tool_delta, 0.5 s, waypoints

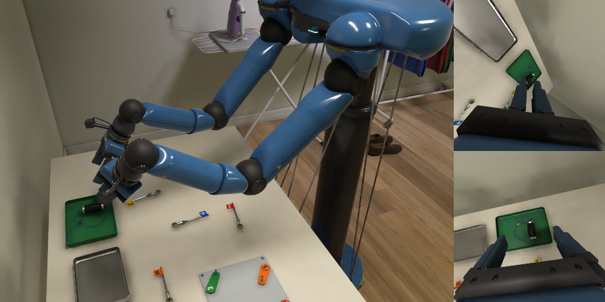R -405 723 1000, -55 82 -17, -30 -1 95, 94. L -322 665 804, -57 77 30, -68 -64 36, 16. Base. Camera 888, 0 55 84, 100 1 0

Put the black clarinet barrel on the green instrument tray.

R503500493500500500500 L500500500
